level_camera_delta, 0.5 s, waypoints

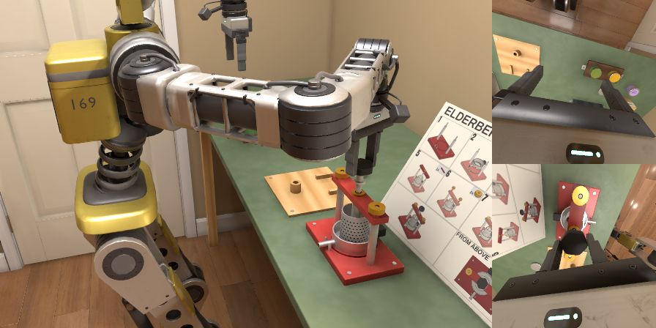R 211 412 774, 0 100 0, -79 0 -61, 46. L -37 323 1229, 0 100 0, -28 0 96, 110. Base. Camera 1417, -1 46 89, 100 3 0

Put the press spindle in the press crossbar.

R501508500500500500490 L500500500 B500500500
